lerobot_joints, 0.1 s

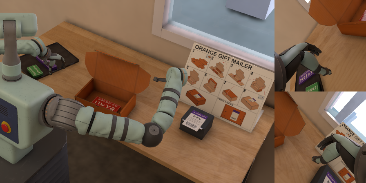R joints 44 68 -17 86 103 -77 23, 583 -373 186, 2 18 -98, 96 28 7, 35, tips 12 16 104, 17 63 105, 3 63 106. L joints 44 61 -40 127 69 -93 83, 467 190 107, 0 0 -100, -98 19 0, 63, tips 13 -2 105, 18 -77 105, 4 -77 105. Torso joints 235. Base. Camera -668 -924 1323, 66 37 -65, 54 -84 6
{"right_j1.pos": 43.9, "right_j2.pos": 67.8, "right_j3.pos": -17.3, "right_j4.pos": 85.7, "right_j5.pos": 103.1, "right_j6.pos": -76.7, "right_j7.pos": 23.4, "right_grip.pos": 43, "right_thumb_x.pos": 12.5, "right_thumb_y.pos": 15.5, "right_thumb_z.pos": 104.2, "right_index_x.pos": 17.4, "right_index_y.pos": 62.5, "right_index_z.pos": 105.3, "right_middle_x.pos": 3.1, "right_middle_y.pos": 63.1, "right_middle_z.pos": 105.5, "left_j1.pos": 44.1, "left_j2.pos": 60.8, "left_j3.pos": -40.1, "left_j4.pos": 127.1, "left_j5.pos": 68.9, "left_j6.pos": -93.0, "left_j7.pos": 82.7, "left_grip.pos": 78, "left_thumb_x.pos": 12.7, "left_thumb_y.pos": -1.6, "left_thumb_z.pos": 104.9, "left_index_x.pos": 17.8, "left_index_y.pos": -76.8, "left_index_z.pos": 105.2, "left_middle_x.pos": 3.8, "left_middle_y.pos": -77.1, "left_middle_z.pos": 105.3, "t1.pos": 234.6, "forward.pos": 0.0, "left.pos": 0.0, "turn_left.pos": 0.0}

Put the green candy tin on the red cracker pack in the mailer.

{"right_j1.pos": 44.0, "right_j2.pos": 67.7, "right_j3.pos": -17.3, "right_j4.pos": 85.6, "right_j5.pos": 103.0, "right_j6.pos": -76.8, "right_j7.pos": 23.4, "right_grip.pos": 44, "right_thumb_x.pos": 12.2, "right_thumb_y.pos": 15.2, "right_thumb_z.pos": 104.5, "right_index_x.pos": 17.3, "right_index_y.pos": 62.7, "right_index_z.pos": 105.4, "right_middle_x.pos": 3.1, "right_middle_y.pos": 63.3, "right_middle_z.pos": 105.6, "left_j1.pos": 37.0, "left_j2.pos": 69.4, "left_j3.pos": -34.6, "left_j4.pos": 125.1, "left_j5.pos": 70.2, "left_j6.pos": -79.3, "left_j7.pos": 68.2, "left_grip.pos": 78, "left_thumb_x.pos": 12.8, "left_thumb_y.pos": -1.3, "left_thumb_z.pos": 104.8, "left_index_x.pos": 17.9, "left_index_y.pos": -77.3, "left_index_z.pos": 105.9, "left_middle_x.pos": 3.8, "left_middle_y.pos": -77.4, "left_middle_z.pos": 105.4, "t1.pos": 234.6, "forward.pos": 0.0, "left.pos": 0.1, "turn_left.pos": 0.0}
